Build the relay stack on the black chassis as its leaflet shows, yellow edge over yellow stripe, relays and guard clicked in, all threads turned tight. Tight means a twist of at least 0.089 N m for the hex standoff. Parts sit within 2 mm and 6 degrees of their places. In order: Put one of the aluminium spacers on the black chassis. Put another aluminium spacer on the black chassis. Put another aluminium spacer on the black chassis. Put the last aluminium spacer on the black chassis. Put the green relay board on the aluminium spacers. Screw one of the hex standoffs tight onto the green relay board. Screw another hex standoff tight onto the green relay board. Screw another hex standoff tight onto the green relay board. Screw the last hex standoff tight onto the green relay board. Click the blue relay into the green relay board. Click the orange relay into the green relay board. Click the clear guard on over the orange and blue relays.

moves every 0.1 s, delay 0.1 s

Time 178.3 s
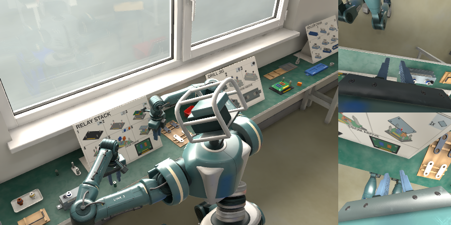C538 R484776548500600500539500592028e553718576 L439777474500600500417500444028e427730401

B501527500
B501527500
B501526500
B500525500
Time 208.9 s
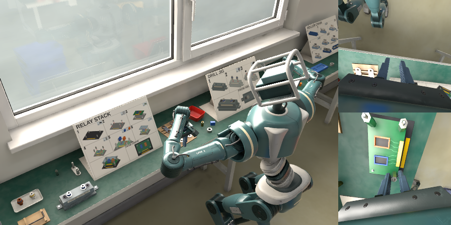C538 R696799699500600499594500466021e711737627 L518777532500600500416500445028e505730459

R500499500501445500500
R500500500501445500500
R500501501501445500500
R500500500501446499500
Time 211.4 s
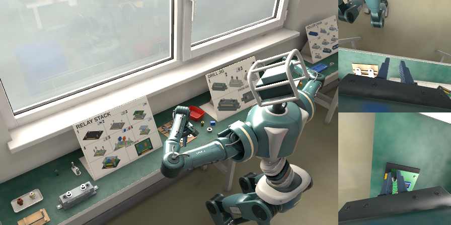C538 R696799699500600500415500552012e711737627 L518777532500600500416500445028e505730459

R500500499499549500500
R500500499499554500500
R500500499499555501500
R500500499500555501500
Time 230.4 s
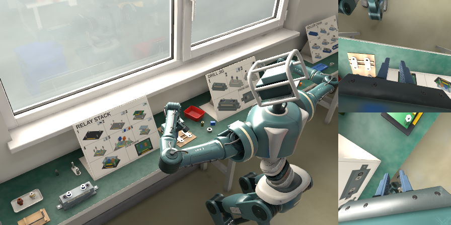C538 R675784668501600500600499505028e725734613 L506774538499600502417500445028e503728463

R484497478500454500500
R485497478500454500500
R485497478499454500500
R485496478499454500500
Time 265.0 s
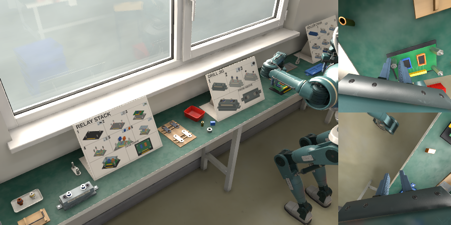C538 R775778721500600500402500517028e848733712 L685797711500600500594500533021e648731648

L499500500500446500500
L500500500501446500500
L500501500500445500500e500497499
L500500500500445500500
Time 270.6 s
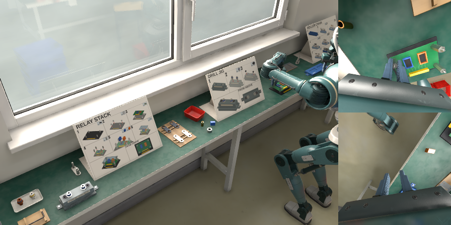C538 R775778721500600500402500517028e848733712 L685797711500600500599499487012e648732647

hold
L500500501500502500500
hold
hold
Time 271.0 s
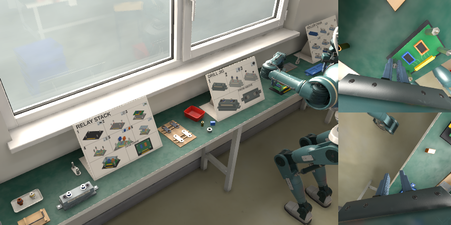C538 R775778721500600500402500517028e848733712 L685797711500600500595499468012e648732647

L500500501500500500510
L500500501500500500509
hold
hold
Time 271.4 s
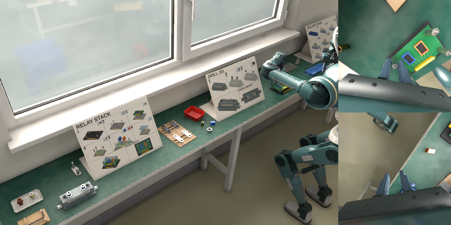C538 R775778721500600500402500517028e848733712 L685797711500600500595499467021e648732647

L500500500500496500500
L501500500501477500500e500497500
L501500500501457500500
L501500500500448500500e502496502
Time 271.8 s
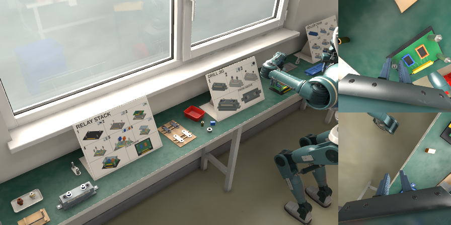C538 R775778721500600500402500517028e848733712 L685797711500600500600500499021e648732647

L501500500500446500500
L500500500500445500500
L500500500500445500500e500497499
L500500501500445500500
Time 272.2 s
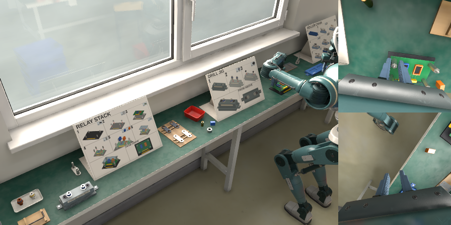C538 R775778721500600500402500517028e848733712 L685797711500600500570500571021e648731648

L500500501500446500500
L500500500500446500500e501497501
L500500500501445500500
L500500501501445500500e500495499
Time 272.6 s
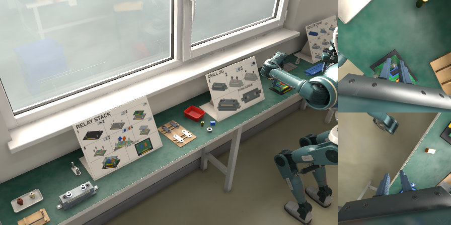C538 R775778721500600500402500517028e848733712 L685797711500600500497500600021e648729648

L500501500500446500500
L500499500500446500500
L499499500500445500500e500495499
L499500500500445500500
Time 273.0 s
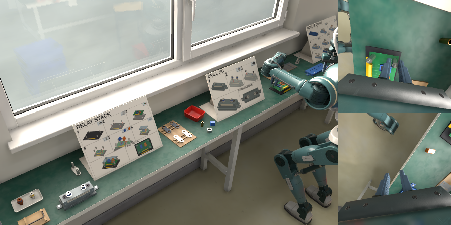C538 R775778721500600500402500517028e848733712 L685797711500600500426500567021e649728648

L500500500500445500500
L500500500501446500500e501494500
L499500500501446500500
L500500500500445499500
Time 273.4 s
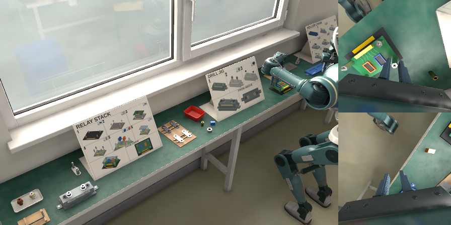C538 R775778721500600500402500517028e848733712 L685797711500600500400500494021e649726648

L500500500500445499500e501495500
L500500500500446500500
L500500499501446500500
L500500499501445500500e501494500
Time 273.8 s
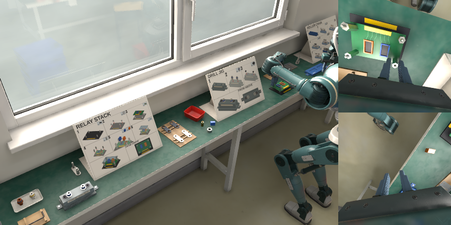C538 R775778721500600500402500517028e848733712 L685797711500600500436500424021e650725648

L499500500500445500500
L500500500500446500500
L500500500500449500500e502494500
L500500500501468500500
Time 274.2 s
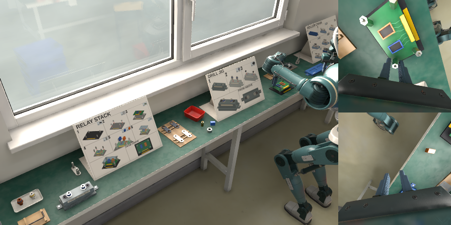C538 R775778721500600500402500517028e848733712 L685797711500600500509500400021e650722649

L500500500501488500500
hold
L500500500500500500479
hold
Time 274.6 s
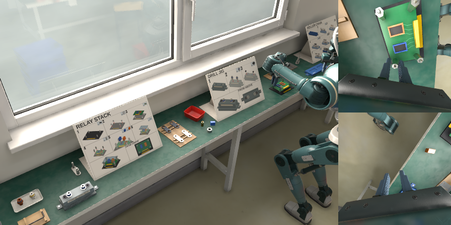C538 R775778721500600500402500517028e848733712 L685797711500600500520500402017e650722648

hold
hold
L500500501500504500500
L500500501500523500500
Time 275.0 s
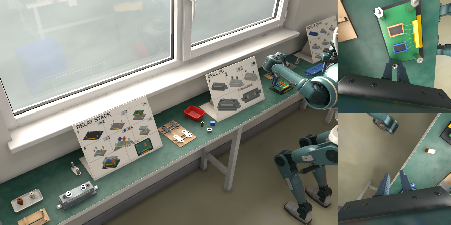C538 R775778721500600500402500517028e848733712 L685797711500600500518500402012e650722648

L500500501500543500500
L500500501500553500500e498504499
L500500501500555500500
L500500501499555500500
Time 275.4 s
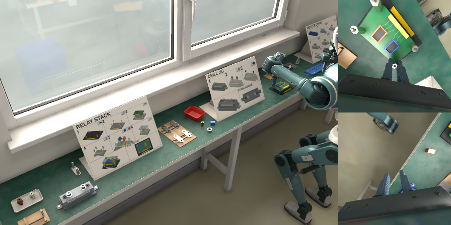C538 R775778721500600500402500517028e848733712 L685797711500600500450500414012e650724648

L500500501499554500500e500505501
L500500501500554500500
L500500500500555500500
L500500500500555500500e499504500
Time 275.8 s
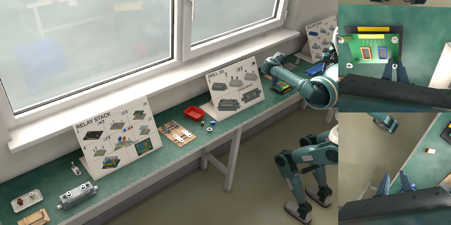C538 R775778721500600500402500517028e848733712 L685797711500600500403500476012e649726648

L500500500500555500500
L499500500499555501500
L499500500499555501500e500503500
L499500500500554501500
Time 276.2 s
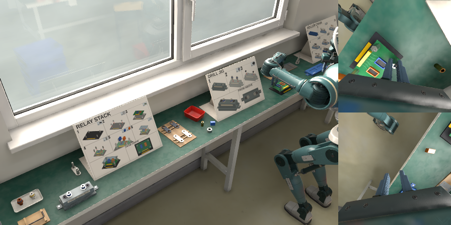C538 R775778721500600500402500517028e848733712 L685797711501600500416500554012e648728648

L499500500500554501500
L499500500500554501500e500501500
L499500501500555501500
L499500501500555501500
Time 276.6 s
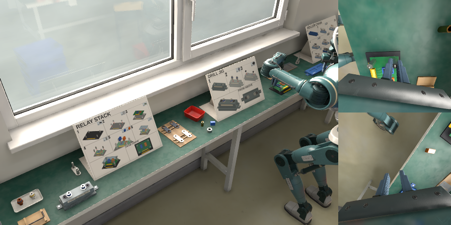C538 R775778721500600500402500517028e848734712 L685797711501600500480500598012e648729648

L499500501500555501500e500501500
L499500501500554501500
L499500501500554501500
L499500501500555500500e500501500
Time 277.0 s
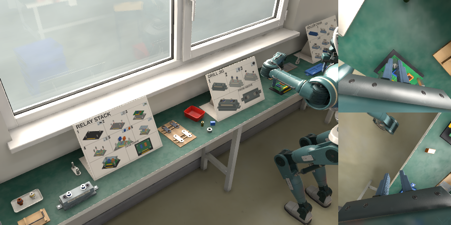C538 R775778721500600500402500517028e848733712 L685797711501600500557500582012e648731647

L499500501500555500500
L499500501500554501500
L499500501500554501500
L500500501500555500500e501500501
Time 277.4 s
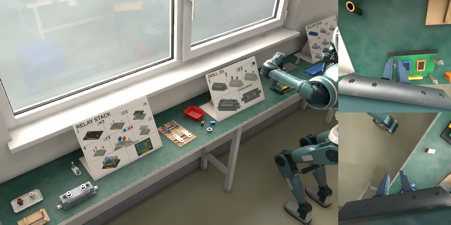C538 R775778721500600500402500517028e848733712 L685797711500600500599500516012e648732647

L500500501500551500500
L500500501500532500500
L500500501500512500500
hold
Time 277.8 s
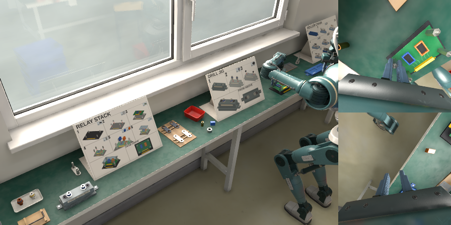C538 R775778721500600500402500517028e848733712 L685797711500600500595500468012e648732647

hold
L500500501500500500510
L500500501500500500509
hold
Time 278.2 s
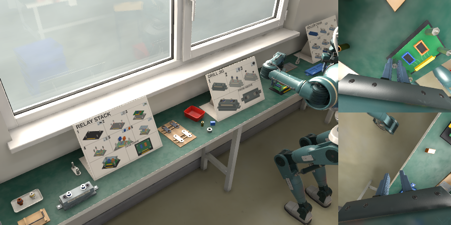C538 R775778721500600500402500517028e848733712 L685797711500600500595500467021e648732647

hold
L500500500500496500500
L500500500500477500500
L501500500501457500500e500497500
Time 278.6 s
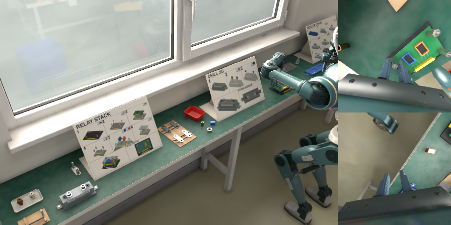C538 R775778721500600500402500517028e848733712 L685797711500600500598500481021e648732648

L501500500501448500500
L501500500500446500500e502496502
L500500500500446500500
L500500501500445500500
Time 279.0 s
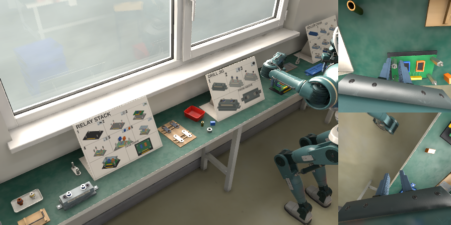C538 R775778721500600500402500517028e848733712 L685797711500600500583500556021e648731648

L500500500500445500500e502497502
L500500500500446500500
L500500501501446500500
L500500500501445500500e501497501
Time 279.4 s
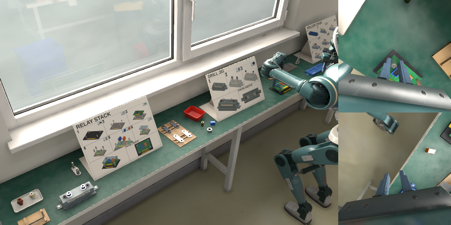C538 R775778721500600500402500517028e848733712 L685797711500600500518500598021e648730648

L500500500500445500500
L500499500500446500500
L500500501500445500500e501496500
L500500500500445500500
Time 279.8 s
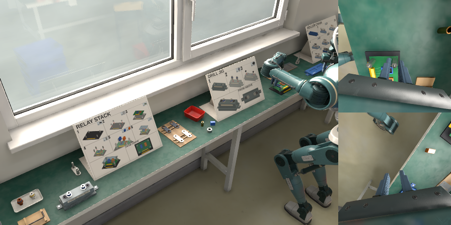C538 R775778721500600500402500517028e848733712 L685797711500600500441500581021e649729648

L500500500501446500500e501496501
L499500500501446499500
L499500500500446499500e501494500
L500500500500445500500
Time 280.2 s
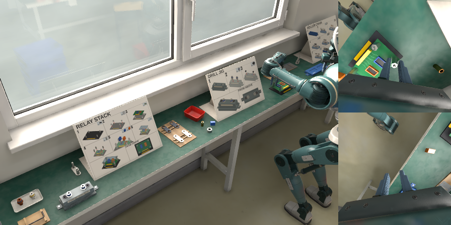C538 R775778721500600500402500517028e848733712 L685798711501600500401501514021e649727648

L500500500500445500500
L500500499500446500500
L499500499500445500500e501494500
L500500500501445500500
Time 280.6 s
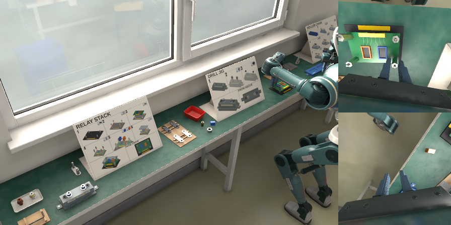C538 R775778721500600500402500517028e848733712 L685798711500600500422500438021e649725648

L500500500501446500500
L500500500500446500500e502494500
L500499500500445500500
L500499500501449500500
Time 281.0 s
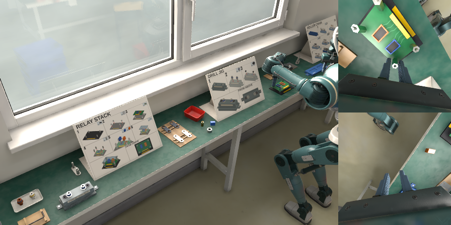C538 R775778721500600500402500517028e848733712 L685797711500600500491500400021e650723649

L500500500501468500500
L499501500500488500500
hold
L500500500500500500479
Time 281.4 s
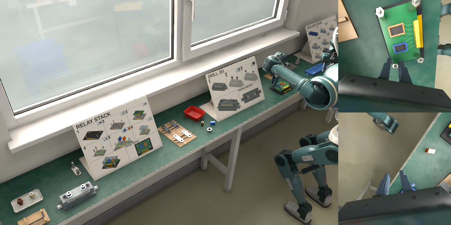C538 R775778721500600500402500517028e848733712 L685798711500600500520500402021e650723648

hold
hold
hold
L500500501500504499500
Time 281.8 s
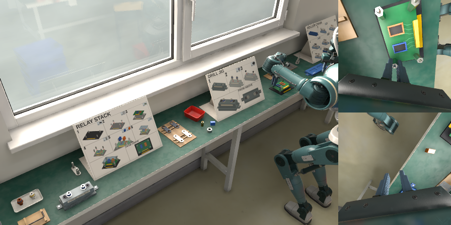C538 R775778721500600500402500517028e848733712 L685798711500600500520500402012e650723648

L500500501500523500500e500500500
L500500501500543500500
L500500501500553500500
L500500501500555500500e499504500
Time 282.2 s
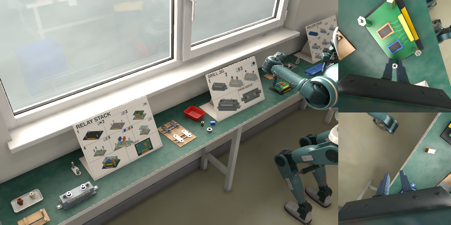C538 R775778721500600500402500517028e848733712 L685798711500600500469500405012e650724648

L500500501500555500500
L500500500500554500500
L500500500500555500500e499504500
L500500500499555500500
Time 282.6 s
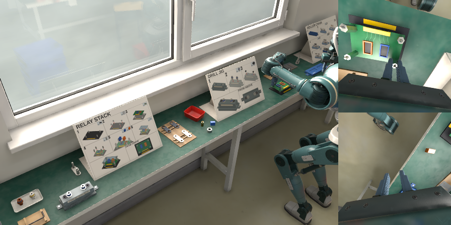C538 R775778721500600500402500517028e848733712 L685798711500600500410501457012e649726648

L500500500499555501500
L500500500499554501500e500503500
L499500500499554501500
L499500500499554501500
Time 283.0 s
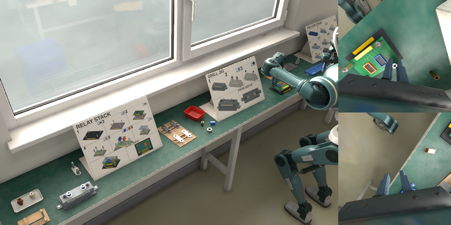C538 R775778721500600500402500517028e848733712 L685798711501600500406500535012e649728648

L499500500500555501500e500503501
L499500500500555501500
L499500500500555501500e500501500
L499500500500555501500
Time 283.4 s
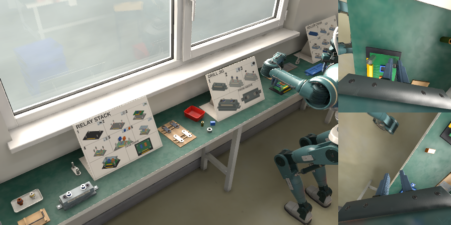C538 R775778721500600500402500517028e848733712 L685798711501600500461500592012e648729648

L499500500500554501500
L499500501500554501500e501500501
L499500501500554501500
L499500501500555501500
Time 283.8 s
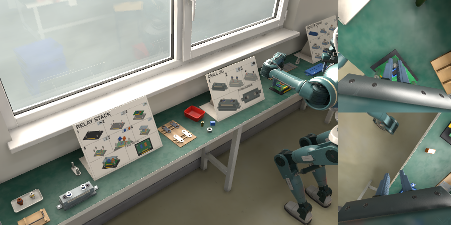C538 R775778721500600500402500517028e848733712 L685798711501600500539500592012e648730648

L499500501500555501500e500502500
L499500501500555501500
L499500501500554501500e501500501
L499500501501554500500
